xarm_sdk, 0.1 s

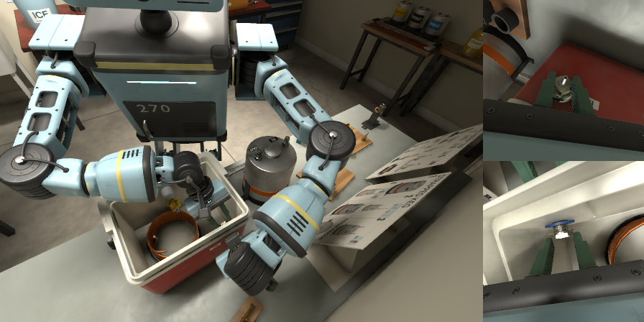R 388 147 903, 21 39 -90, 46 -85 -26, 32. L 459 186 899, -54 -5 -84, 46 -85 -25, 25. Base. Camera 703 146 1542, -64 9 -76, 7 100 6
right.set_servo_cartesian([388.0, 146.6, 902.6, -163.7, -20.8, 22.6])
right.set_gripper_position(244)
left.set_servo_cartesian([459.1, 185.9, 898.9, -163.2, 28.8, 36.9])
left.set_gripper_position(193)
base.move(0.0, 0.0, 0.0)

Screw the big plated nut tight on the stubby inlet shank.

right.set_servo_cartesian([387.7, 146.6, 903.1, -154.3, -19.3, 18.8])
right.set_gripper_position(158)
left.set_servo_cartesian([457.8, 186.9, 900.2, -185.7, 30.5, 26.7])
left.set_gripper_position(3)
base.move(-0.2, 0.0, 0.0)
